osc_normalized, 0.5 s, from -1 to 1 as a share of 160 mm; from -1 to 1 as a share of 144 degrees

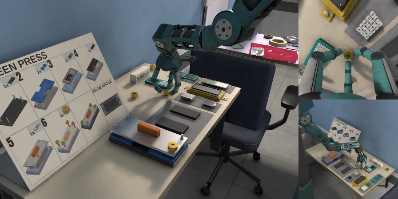R 413 -330 865, 0 0 -100, 18 98 0, 37, tips 0 -27 152, 23 13 152, -23 13 152. Base. Camera 312 689 1392, 14 -86 -49, -98 -18 3

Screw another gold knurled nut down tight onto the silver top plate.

[0.002, -0.001, -0.036, 0.000, 0.000, 0.000, 0.50, 0.000, 0.006, 0.000, -0.007, -0.002, 0.000, 0.000, 0.000, 0.000, 0.000, 0.000, 0.000]
